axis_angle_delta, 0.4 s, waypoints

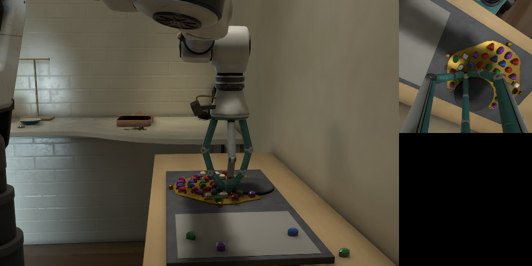R 477 119 35, 0 0 -100, -11 99 0, 10, tips 0 -10 199, 11 6 199, -9 6 199. Base. Camera 468 -741 301, -6 98 -17, 100 6 0

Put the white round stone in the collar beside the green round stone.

position: 0.1 0.0 -0.8; rotation: -0.31 -0.93 0.19 0.1; gripper: 1.3; thumb: 0.0 -0.2 0.0; index: 0.1 0.1 0.0; middle: -0.2 0.0 0.0
base: 0.0 0.0 0.0
